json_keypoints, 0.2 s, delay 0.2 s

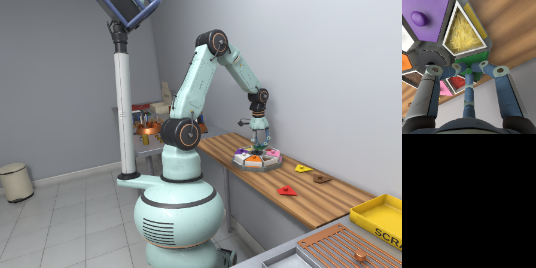R 361 -230 58, 0 0 -100, 92 -40 0, 10, tips 0 -14 143, 11 7 143, -11 7 143. Camera -854 -420 512, 88 36 -29, 36 -93 -9
{"arm": {"points": [360.8, -229.9, 178.3, 347.5, -224.4, 58.2, 374.9, -236.5, 58.4], "thumb": [0.0, -13.6, 143.1], "index": [11.0, 6.9, 143.3], "middle": [-10.5, 6.7, 143.4]}}

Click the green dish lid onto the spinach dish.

{"arm": {"points": [360.9, -229.9, 192.3, 352.2, -226.5, 72.2, 370.5, -234.5, 72.3], "thumb": [0.0, -6.9, 140.9], "index": [1.3, 0.4, 137.7], "middle": [-1.2, 0.9, 137.6]}}
